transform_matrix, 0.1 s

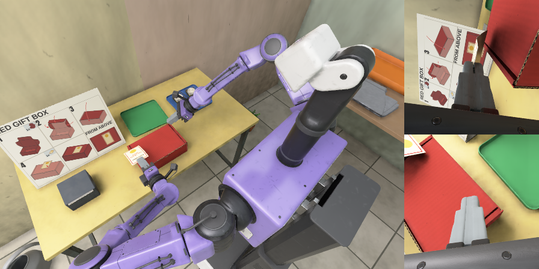R 576 2 144, 42 57 -70, 80 -59 0, 0. L 495 225 128, 98 -9 -17, -17 2 -99, 0. Base. Camera 7 381 940, 41 -44 -80, -69 -72 4
right matrix: 0.420 0.805 0.420 0.576 0.566 -0.594 0.572 0.002 0.710 -0.002 -0.705 0.144; gripper: 0.000
left matrix: -0.088 -0.171 0.981 0.495 -0.996 0.017 -0.087 0.225 -0.002 -0.985 -0.172 0.128; gripper: 0.000
base: 0.000 0.000 0.000

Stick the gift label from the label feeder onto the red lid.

right matrix: 0.419 0.805 0.419 0.576 0.566 -0.593 0.573 0.002 0.710 -0.003 -0.704 0.144
left matrix: -0.088 -0.137 0.987 0.494 -0.996 0.012 -0.087 0.151 0.001 -0.991 -0.137 0.124
